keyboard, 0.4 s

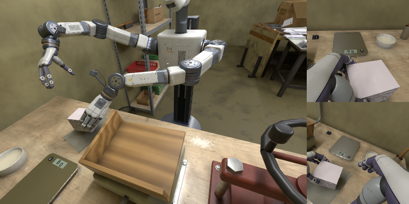R -442 275 570, 32 94 -13, -38 0 -93, 96, tips 15 -12 123, 21 106 124, 4 106 125, -13 107 122, -28 104 102. L -336 426 464, -62 77 17, 26 1 96, 72, tips 14 -5 124, 20 -92 126, 3 -92 125, -13 -92 122, -28 -88 109. Base. Camera 519, -5 61 79, 100 8 0

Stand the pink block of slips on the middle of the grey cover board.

L> a1 f12 i1 j1 x15
